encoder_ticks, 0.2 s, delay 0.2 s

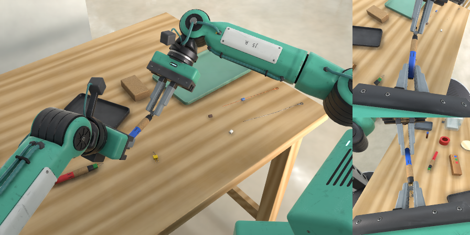R joints 113 -19 -91 46 -19 87 -87, 446 319 137, -64 44 -63, 47 87 14, 10. L joints 57 129 -25 136 137 -54 172, 348 374 134, 62 -34 -71, -48 -88 0, 13. Torso joints 306. Camera -198 248 706, 73 2 -68, 3 -100 0
3331,1833,1008,2572,1837,3036,1058,10,2692,3516,1763,3597,3605,1431,4006,13,306

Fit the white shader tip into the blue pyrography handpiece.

3328,1829,1015,2582,1842,3027,1064,0,2692,3516,1763,3598,3604,1435,4008,0,306
